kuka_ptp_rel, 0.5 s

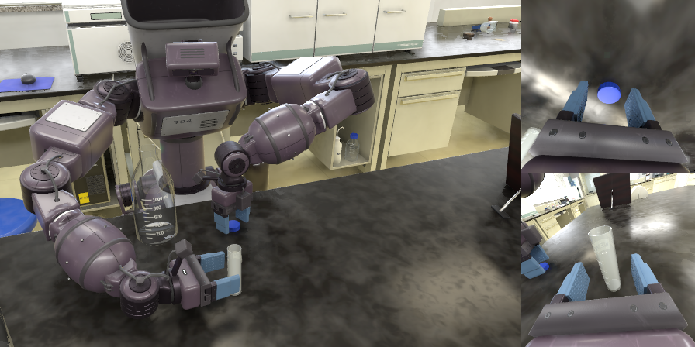R joints 112 57 -78 63 2 64 -105, 869 -84 57, -10 99 -5, 100 10 -1, 68. L joints 143 50 -101 112 -84 69 118, 650 -2 22, 1 -1 -100, -46 89 -1, 60. Torso joints 45. Camera 1565 -282 683, -82 32 -48, 35 94 2

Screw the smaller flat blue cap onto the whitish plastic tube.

R: PTP_REL {A1 1.11, A2 -1.23, A3 -1.32, A4 0.99, A5 1.04, A6 -2.35, A7 -0.56}
L: PTP_REL {A1 -0.27, A2 -0.25, A3 -0.14, A4 -0.06, A5 -0.49, A6 -0.21, A7 0.28}
